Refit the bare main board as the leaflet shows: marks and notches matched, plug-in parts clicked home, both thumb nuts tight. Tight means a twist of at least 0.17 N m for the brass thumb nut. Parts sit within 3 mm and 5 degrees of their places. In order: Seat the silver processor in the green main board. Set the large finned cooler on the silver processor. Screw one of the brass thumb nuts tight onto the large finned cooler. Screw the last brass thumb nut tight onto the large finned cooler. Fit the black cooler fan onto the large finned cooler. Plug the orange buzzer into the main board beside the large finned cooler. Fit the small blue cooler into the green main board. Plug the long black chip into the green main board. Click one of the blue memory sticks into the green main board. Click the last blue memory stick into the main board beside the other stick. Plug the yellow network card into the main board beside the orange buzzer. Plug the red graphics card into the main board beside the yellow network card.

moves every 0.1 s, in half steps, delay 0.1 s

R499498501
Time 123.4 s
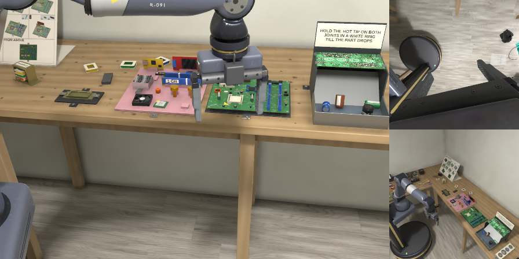C533 R514612431499600500598501518110e433538417

B501497500
B502489500
R500500500 B504477500
B507466500
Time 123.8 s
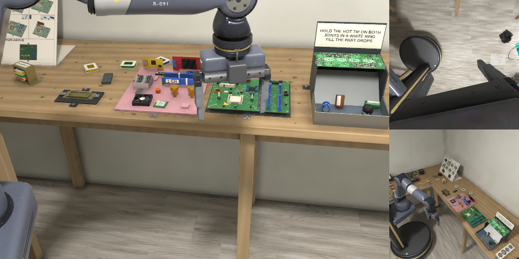C533 R518611432500600500598500518110e437538419

B509457500
B510449501
B511443501
B513439500
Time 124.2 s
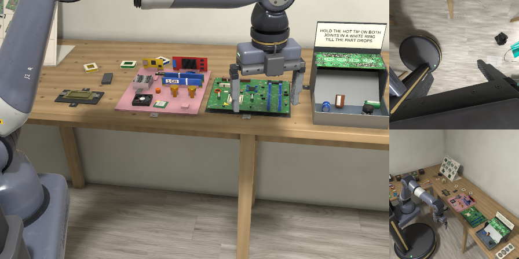C533 R539612440499600500598501518110e458538427

B513436500
B513435501
B512437501
B512441500
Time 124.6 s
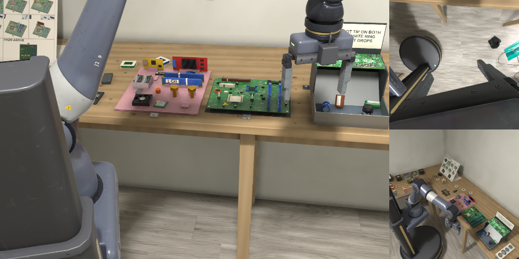C533 R566612451499600500598501518110e484538437

B511448500
B510455501
B507464501
B505474500
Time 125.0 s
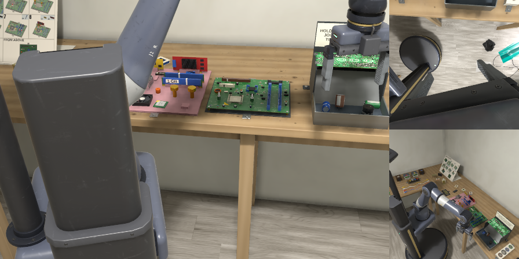C533 R585612459499600499598501518110e503538445

B503485500
hold
hold
hold
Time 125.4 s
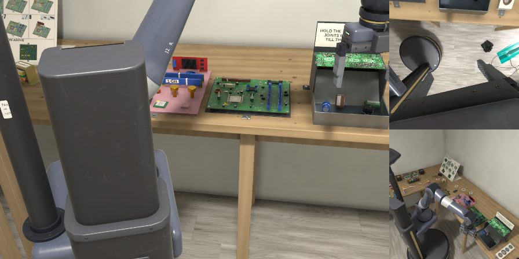C533 R588612460499600500598501518110e506537446

hold
R490500507500500500460
R474498516500502500460
R444498534500506500460
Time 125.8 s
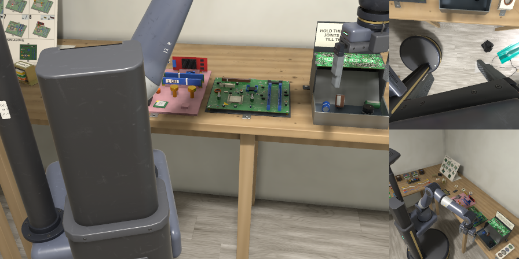C533 R586612461499600500598501517099e505536447

R419498551500508500460
R402496561500510500460
R395498565500512500460
R392500568500512500500
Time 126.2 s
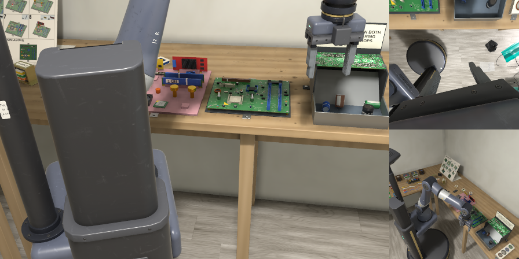C533 R566612474500600499600500510063e490529449

R392498568501510501500
R390498569501510501500
R392498568501512501500
R393500566500512500500
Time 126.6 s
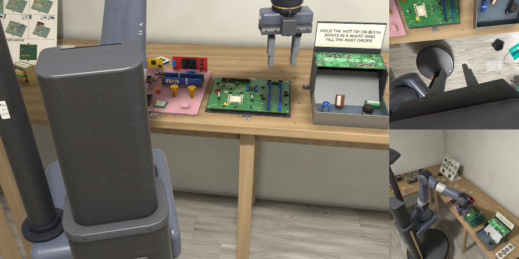C533 R543612489500600500600500501041e474524449

R393502566500512500500
R394512568501510501500
R394528568501510501500
R394554568501512501500
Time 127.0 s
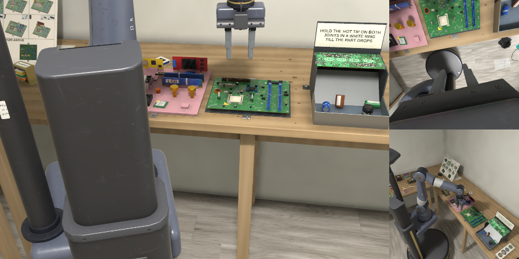C533 R519615503501600499600499493041e465522448

R394576568501512501500
R394588568501510501500
R393592569501510501500
R393592569501512501500
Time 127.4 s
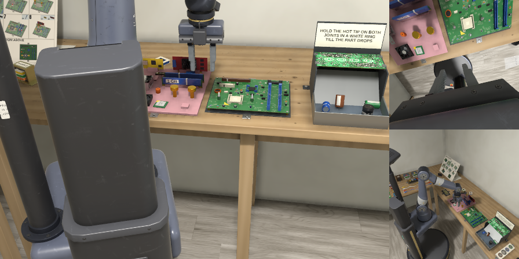C533 R496633518501600499599499485041e465524457

R394590568501512501500
R397588565501510501500
R410578559501510501500
R434556543
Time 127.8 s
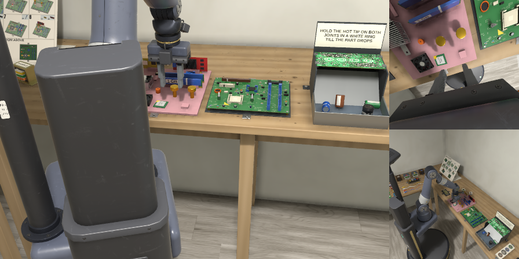C533 R475651531501600499597499476041e463530476

R465530524501504501500
R488512511
R498504504501500501500
hold
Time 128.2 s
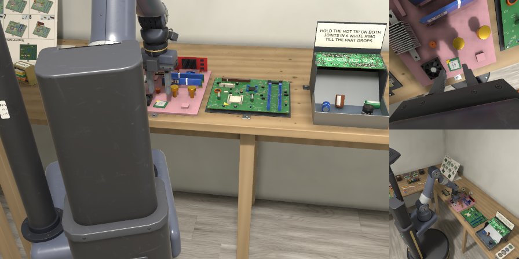C533 R470655534500600500597499475041e462532480

hold
R501510499
R503520500500502500500
R501524501
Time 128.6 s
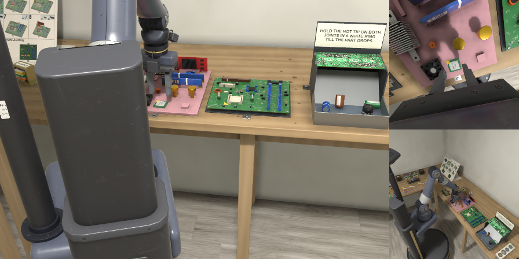C533 R470658534500600500597500474041e462533482

R501524501
R501522499
R500520497
R497516497
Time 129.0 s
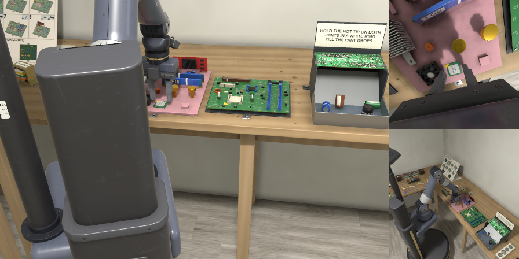C533 R470662534500600500597500474041e463535486

R496512496
R499508496
R499508496
R500506497
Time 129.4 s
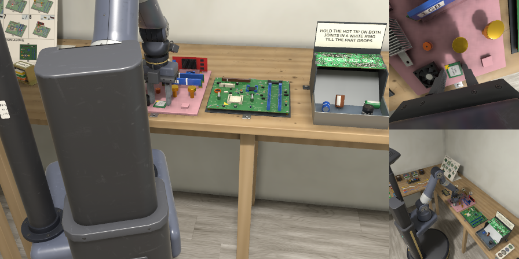C533 R470665534500600500597500474041e463536487

hold
R501500499
R500500497500500500488
hold
hold
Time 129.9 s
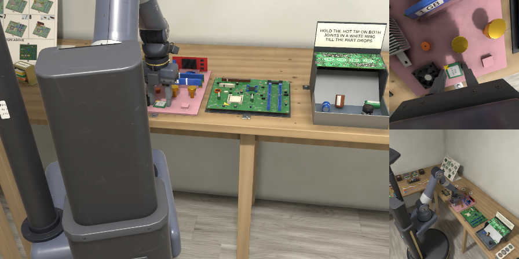C533 R470665534500600500597500474037e463536487

R500500500
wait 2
R500488500501500501490
R501474499501498501500
R510454499500492500500
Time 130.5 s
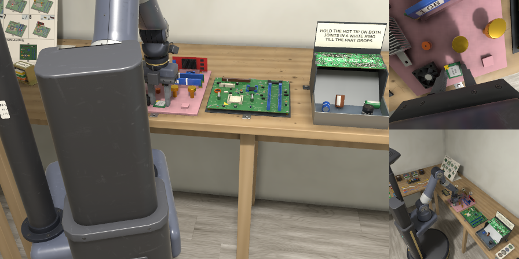C533 R469664534500600500597500474036e463535485

R524442500499482499500
R554456500500456500500
R582478502500430500500
R602492503500416500500
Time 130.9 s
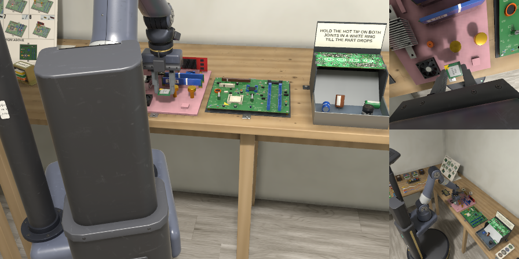C533 R478654534499600500600501499036e467532480

R610496503499408499500
R615500502500404497500
R615500502501402499500
R610500503501404499500
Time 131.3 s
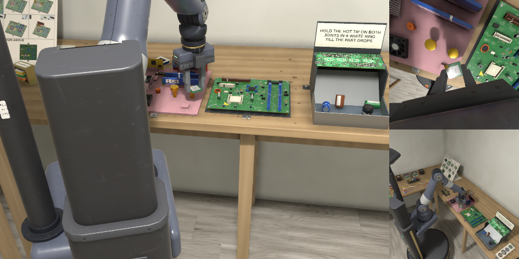C533 R502654535499600500578501563036e478536481

R607504503500408497500
R591518502500422497500
R569528502501440499500
R535526500501466499500
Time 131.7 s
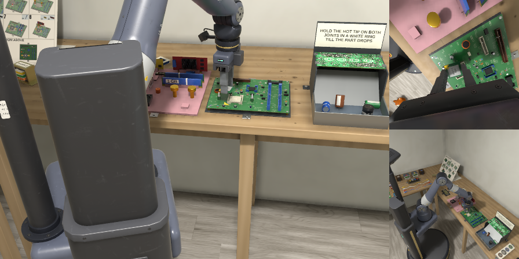C533 R523656535499600499527501596036e489542484

R513520499
R501510499499498499500
hold
R497500500500500500500
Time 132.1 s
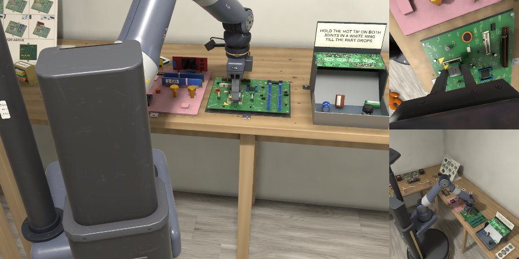C533 R526660535500600499516501599036e491543486

hold
hold
R500502500
R499506501
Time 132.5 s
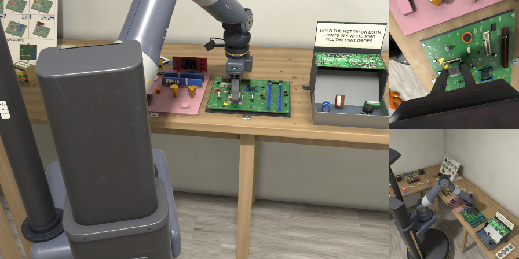C533 R526660536500600499516501599036e491544486

R497510500
R497512500
R499510499
R500506500
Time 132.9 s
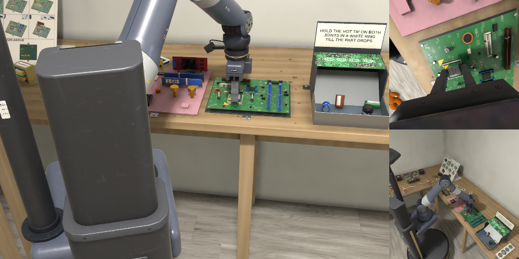C533 R526663536500600499516501599036e491545487

R501504499
hold
hold
R499502499500500500510
R499502499500500500508
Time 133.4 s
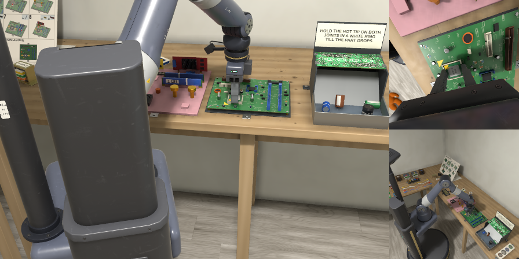C533 R526663536500600500516500599038e491545487

R499500499
R500496500
R500488500
R499478499
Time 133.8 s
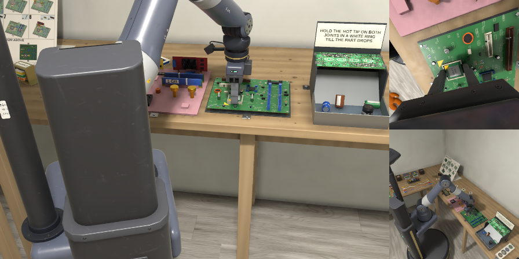C533 R526662536500600499516501599044e491544487

R493462501500504500500
R481454506500512500500
R452464519500530500500
R422484530500548500519
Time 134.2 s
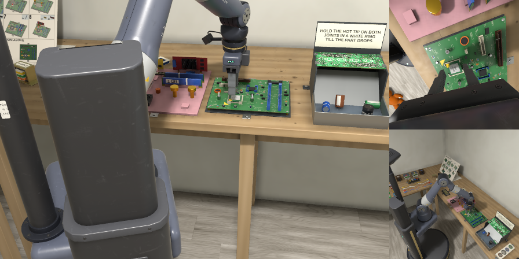C533 R521654538500600499528501596044e486540484

R402496537500560500500
R392498541500568500500
R389498544500572500500
R387500545501572501500
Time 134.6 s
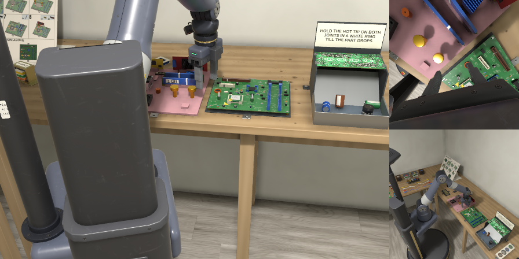C533 R498654547501600499570500572063e475539488

R389500544501570501500
R387498542500572503500
R387498542499572501500
R391500544500572500500
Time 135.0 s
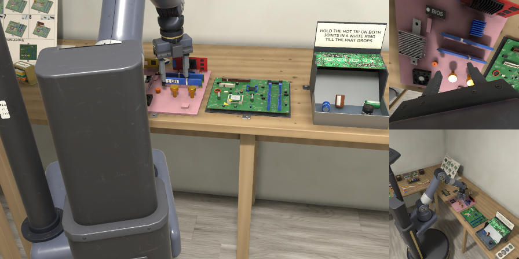C533 R474654556500600499596500526063e464540493

R394502541501568501500
R407502535501558501500
R436504525501542501500
R468504512501524501500
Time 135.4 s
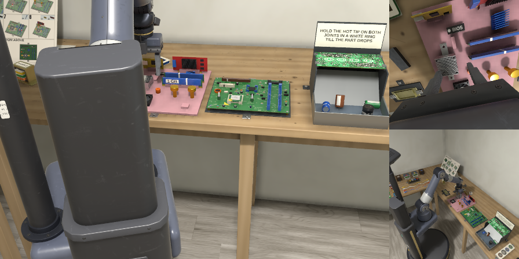C533 R454655564501600499599499484063e455544498

R490502504
R497500500500502500500
hold
hold
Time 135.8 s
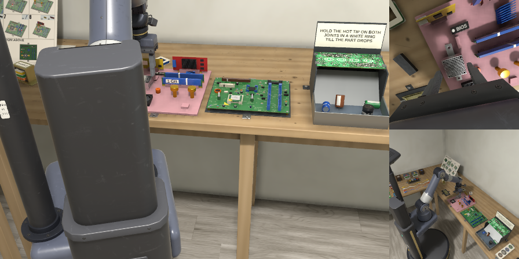C533 R453655565500600499598499480063e455544499

hold
hold
R503496497
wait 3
R500508497
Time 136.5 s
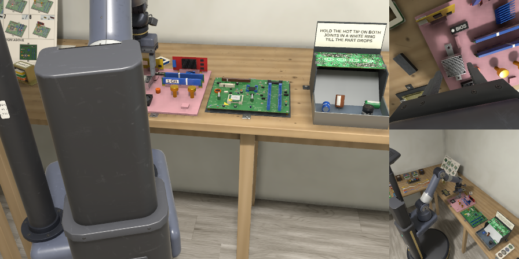C533 R453655565500600499598499480063e455544498

R500516497500502500500
R500522497
R501524499
R500524500
